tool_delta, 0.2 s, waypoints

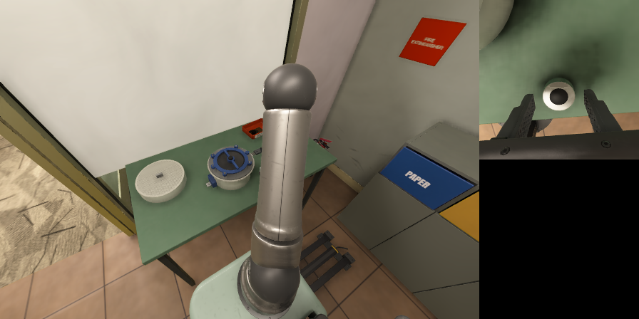R 145 690 498, 0 100 0, 87 0 50, 60. Base. Camera 722, 0 73 68, 100 0 0

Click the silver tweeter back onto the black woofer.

R500500515 B500500500
